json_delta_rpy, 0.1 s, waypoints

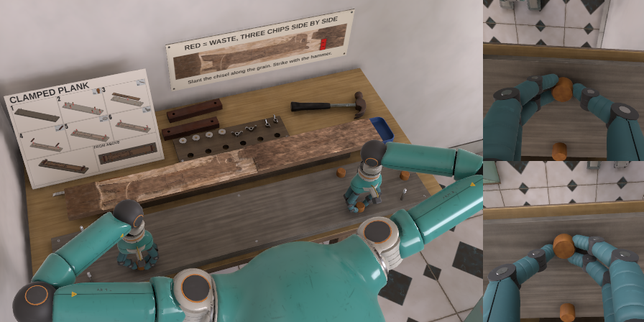R 339 -332 18, 1 -1 -100, 0 100 -1, 16, tips 0 -18 145, 12 18 146, -12 12 146. L 337 328 22, 0 1 -100, 1 100 1, 17, tips 0 18 145, 12 -14 146, -12 -17 146. Base. Camera -474 304 1376, 61 -20 -77, -30 -95 0

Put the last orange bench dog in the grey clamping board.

{"right": {"position": {"x": 0.0, "y": -0.1, "z": -2.4}, "rotation": {"roll": 0.6, "pitch": 0.4, "yaw": 0.1}, "grip": 0.01, "thumb": {"thumb_x": 0.0, "thumb_y": 17.7, "thumb_z": -7.4}, "index": {"index_x": 0.0, "index_y": -18.8, "index_z": -7.9}, "middle": {"middle_x": 0.0, "middle_y": -11.1, "middle_z": -4.2}}, "left": {"position": {"x": 0.2, "y": -0.8, "z": -3.2}, "rotation": {"roll": 0.0, "pitch": 0.0, "yaw": 0.5}, "grip": 0.02, "thumb": {"thumb_x": 0.0, "thumb_y": -28.0, "thumb_z": -14.0}, "index": {"index_x": 0.0, "index_y": 21.0, "index_z": -9.4}, "middle": {"middle_x": 0.0, "middle_y": 23.0, "middle_z": -9.9}}, "base": {"forward": 0.2, "left": 0.0, "turn_left": 0.0}}
